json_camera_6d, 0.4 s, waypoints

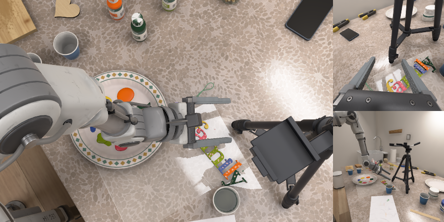R 126 21 842, 82 -3 58, 3 100 1, 73. Camera 1634, 0 -21 -98
{"arm": {"position": [0.126, 0.021, 0.842], "rotation": [0.578, -0.011, -0.816, 0.029, 1.000, 0.007], "gripper": 0.073}}

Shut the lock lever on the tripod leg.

{"arm": {"position": [0.068, 0.020, 0.792], "rotation": [0.579, -0.009, -0.816, 0.023, 1.000, 0.005], "gripper": 0.080}}
